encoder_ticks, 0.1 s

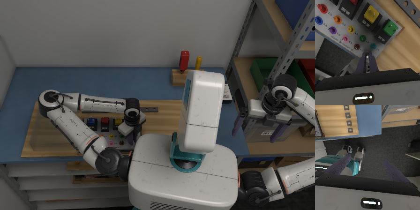R joints 153 57 -98 119 -36 112 -110, 240 -240 1213, 0 0 -100, 0 -100 0, 128. L joints 111 61 -116 138 91 -78 -47, 304 226 912, 0 0 -100, 85 -53 0, 11. Torso joints 357. Base. Camera -352 70 2030, 62 5 -78, 16 -98 7
3792,2702,937,3397,1638,3320,796,128,3311,2743,733,3622,3089,1161,1515,11,357,0,0,2048

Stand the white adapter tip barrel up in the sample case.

3792,2702,937,3397,1638,3320,796,128,3304,2743,729,3621,3078,1166,1516,0,357,0,0,2048
